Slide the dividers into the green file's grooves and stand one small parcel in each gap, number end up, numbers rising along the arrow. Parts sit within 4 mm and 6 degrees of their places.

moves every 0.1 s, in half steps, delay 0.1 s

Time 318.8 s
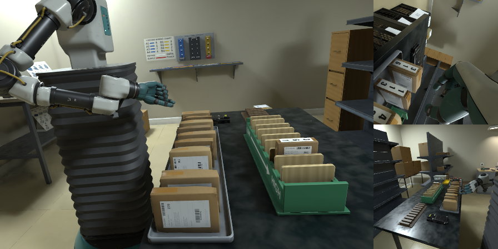C518 R477546466591541493507500600018t515524624i515570626m507544574r490540566l479539560e361506421

hold
hold
hold
hold
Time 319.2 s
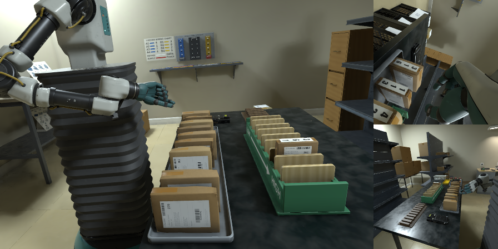C518 R477546466591541494507500600018t515524624i515570626m507544574r490540566l479539560e361506421

hold
R502502504
R502508508
R502528510500500506500
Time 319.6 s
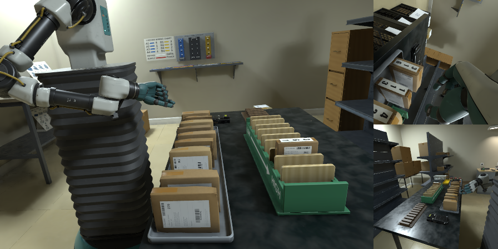C518 R477546466591541494507500600018t515524624i515570626m507544574r490540566l479539560e361506422

R502548508502500510500
R502560506503500518500
R502562504503502522500
R502552502502502516500
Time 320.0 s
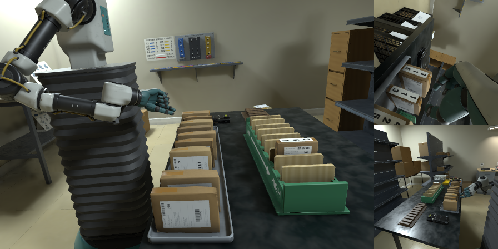C518 R477555467588547494507500600018t515524624i515570626m507544574r490540566l479539560e362511427

R502538502500500508500
R500518504
hold
R502498502
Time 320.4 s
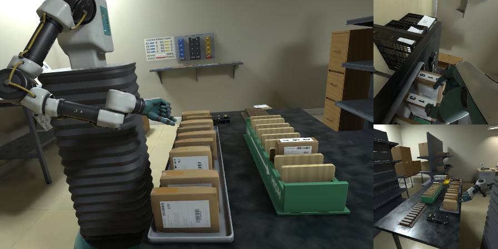C518 R476564467585553494508500600018t515524624i515570626m507544574r490540566l479539560e363515431

hold
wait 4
R500498500
hold
hold
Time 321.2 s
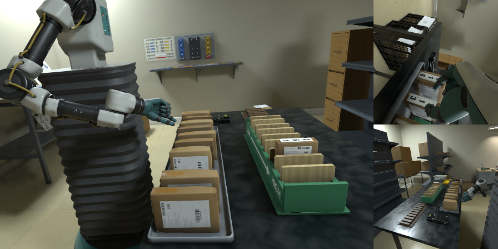C518 R476564467585553494507500600018t515524624i515570626m507544574r490540566l479539560e363515430

hold
R514502502
R524508503
R536514501
R542516499
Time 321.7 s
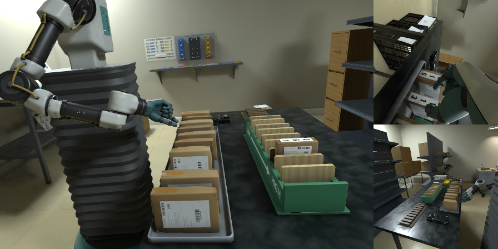C518 R479565467585553494507500600018t515524624i515570626m507544574r490540566l479539560e365516431

R542516499
R536514499
R528512499
R522508499t500505500i500494500
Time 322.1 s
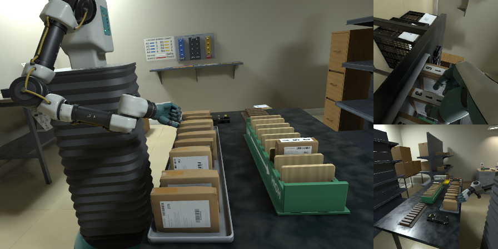C518 R487569466585553494507500600018t515524624i515570626m507544574r490540566l479539560e372521435

R514504500
R508500500t500505500i500494500
Rt500505500i501494500
R502498500t500501500i500498500
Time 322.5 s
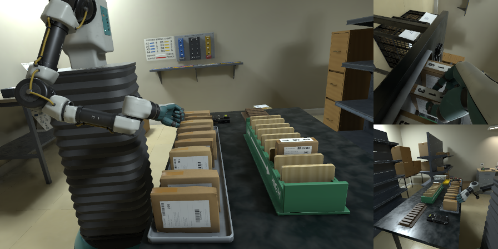C518 R489570466585553494507500600012t515528625i515565626m507544574r490540566l479539560e374523436

Rt501505498i501494498m500500499r500500498l500500499
Rt501506498i501493498m500500497r500500497l500500497
Rt501508498i501492498
R504492502m500500497r500500497
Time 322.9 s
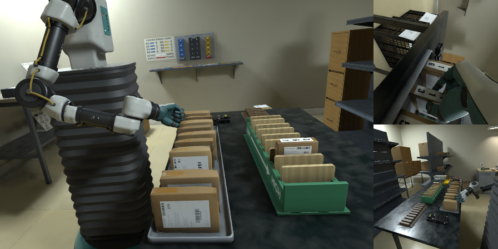C518 R489570466585553494507500600010t515528624i515563625m507544572r490540564l479539558e375523436

R510482500m500500497r500500497l501501498
R520466501500500502500m500500497l501501498
R528452499500500506500
R538432499502500510500m500500497r500501498l500500498
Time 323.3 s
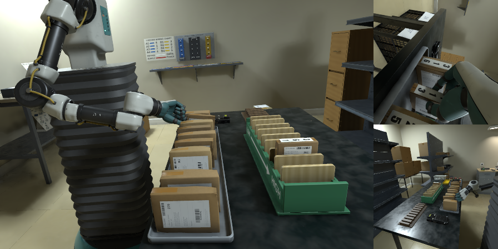C518 R492565466584554494508500600010t515529624i515563626m507544569r490540561l479540555e376522433

R546418497502500514500
R552404497502500516500
R554398498502500514500
R556394498502500512500
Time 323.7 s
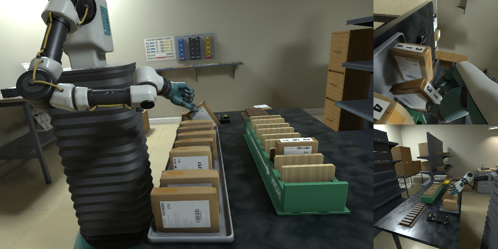C518 R501549465579561494507500600010t515529624i515563626m507544566r490541559l479540554e388517421

R554398498502500510500
R556410496502500510500
R560426490502500510500
R571440482502500510500
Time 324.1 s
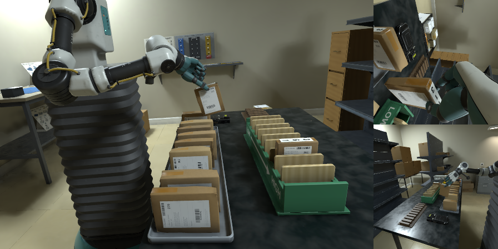C518 R512531464574567495507500600010t515529624i515563626m507544566r490541559l479540554e405513414

R583452474502500510500
R593468467500500510500
R599482461500500512500
R599494459500500512500
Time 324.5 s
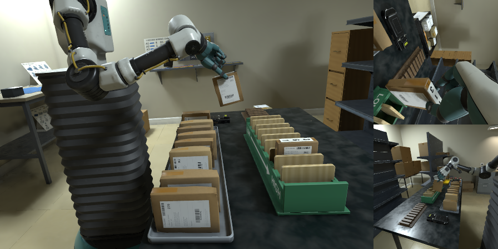C518 R529523457568573495507500600010t515529624i515563626m507544566r490541559l479540554e425513420

R599498459500502510500
R591502463500502508500
R575504468500500506500
R555508476500500504500
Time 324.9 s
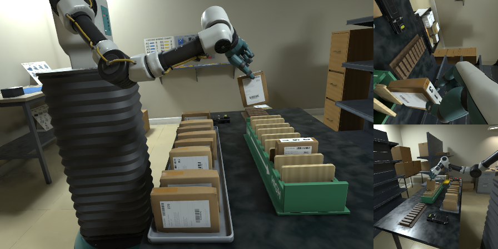C518 R549524449563578496507499600010t515529624i515563626m507544566r490541559l479540554e445508429

R534512485
R518518493
R510520496
R506516500
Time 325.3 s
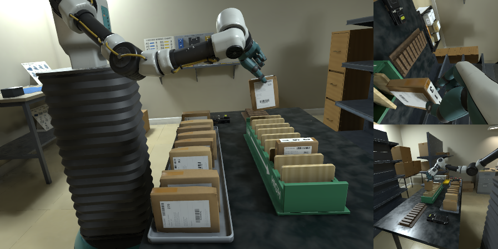C518 R556528446561579496507500600010t515529624i515563626m507544566r490541559l479540554e453504433

hold
hold
hold
hold
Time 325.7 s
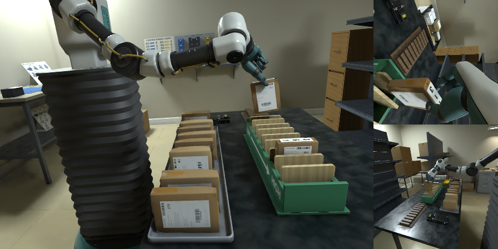C518 R557529446562579496507500600010t515529624i515563626m507544566r490541559l479540554e454504433

hold
R496496502
R494494502
hold
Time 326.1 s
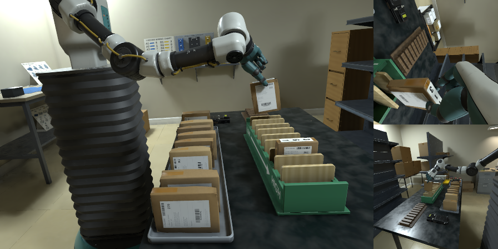C518 R557529446562579496507500600010t515529624i515563626m507544566r490541559l479540554e453504433

hold
hold
R496496502
R490496502 B503500500
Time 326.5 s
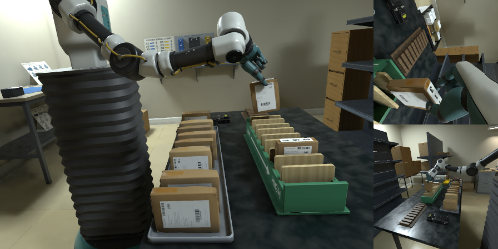C518 R556529446562579496507500600010t515529624i515563626m507544566r490541559l479540554e453504433

R482496501 B507499500
R480496503 B510499500
R482498503 B510499500
R482498503 B509500500
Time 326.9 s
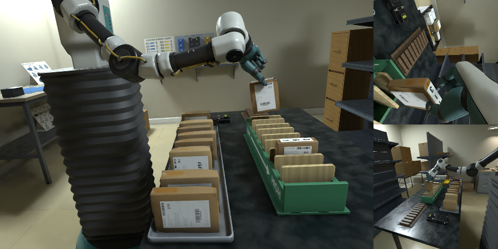C518 R556529446562579496507500600010t515529624i515563626m507544566r490541559l479540554e453505432

R484496504 B506500500
hold
Rt499507499i501492498r500501499l500501499
hold
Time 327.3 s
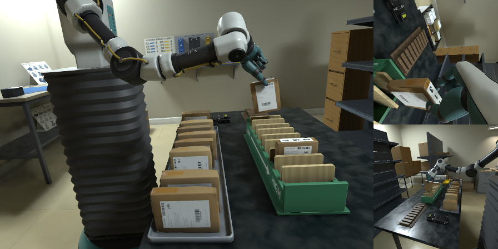C518 R557529446562579496507500600010t515529624i515563626m507544566r490541559l479540554e453507430

hold
hold
R500488502
R498478502500500502500
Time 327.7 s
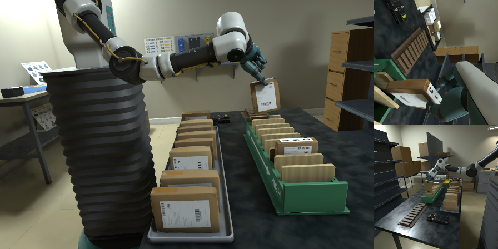C518 R556529446562579496507500600010t514528625i515563626m507544566r490542558l478541553e453507430

R500476502502498514500
R506482502503496528500
R510490502505496534500
R508496502505496534500
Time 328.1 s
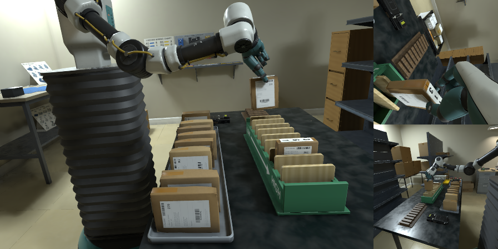C518 R557526446551586498506499600010t514528625i515563626m507544566r490542558l478541553e459502432

R504502502503496524500
R500506502
Rt501508498i501493498
hold
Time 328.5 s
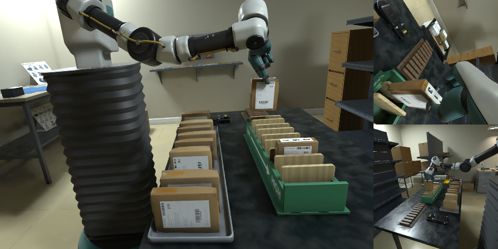C518 R558528446539592501504498600010t514528625i515563626m507544566r490542558l478541553e467494435

hold
hold
hold
hold
